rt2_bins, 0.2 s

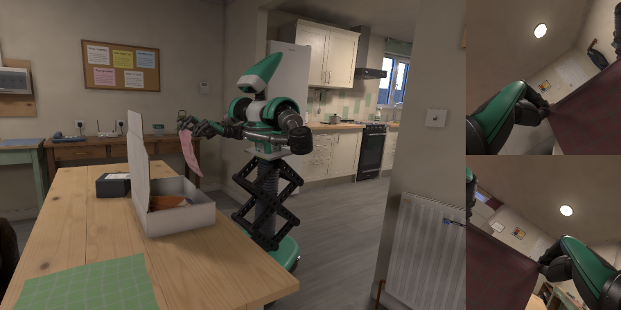R 495 -82 1048, 89 12 -45, 44 6 90, 0, tips 12 41 124, 21 46 124, 3 46 125, -12 47 122, -28 86 110. L 503 123 1041, 85 -12 -52, -51 7 -86, 0, tips 15 -42 124, 21 -50 126, 6 -46 124, -13 -47 121, -28 -49 109. Base. Camera 912 1266 1205, -47 -86 -21, -88 47 3

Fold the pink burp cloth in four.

0 128 128 128 128 128 128 255 128 128 128 128 128 128 128 128 128 128 128 128 128 128 128 128 128 128 128 128 128 255 128 128 128 128 128 128 128 128 128 128 128 128 128 128 128 130 128 128
